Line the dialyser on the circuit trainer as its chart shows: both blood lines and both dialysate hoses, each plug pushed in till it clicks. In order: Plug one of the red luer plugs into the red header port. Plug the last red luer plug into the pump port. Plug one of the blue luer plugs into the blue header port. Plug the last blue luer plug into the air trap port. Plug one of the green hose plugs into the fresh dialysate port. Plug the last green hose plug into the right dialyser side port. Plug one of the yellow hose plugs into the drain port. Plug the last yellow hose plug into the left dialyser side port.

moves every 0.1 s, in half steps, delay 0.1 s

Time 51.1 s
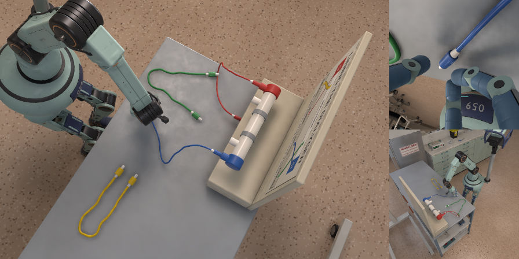C572 R472841382484589542414508449019t500463646i505502645m491504647e441714387

R500526500
R500520500
R500516500
R500510500
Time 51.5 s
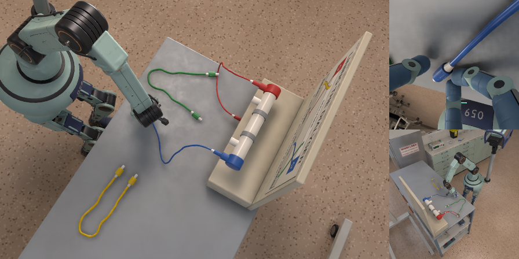C572 R472846382484589542414508449019t500463646i505502645m491504647e444717385

hold
Ri500501500
Ri500501501
Rt500505500i500501503m505498499
hold
Rt500505500i500500502
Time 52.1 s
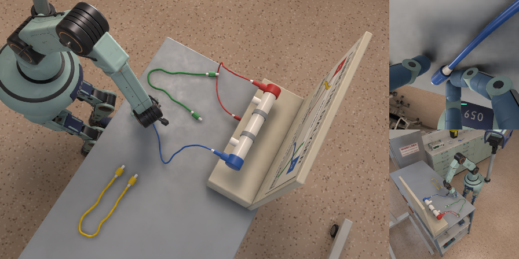C572 R472846382484589542414508449017t500464647i503502644m491504648e444718385

Rt500505500
Rt500505500
Rt500505500
Rt500505500
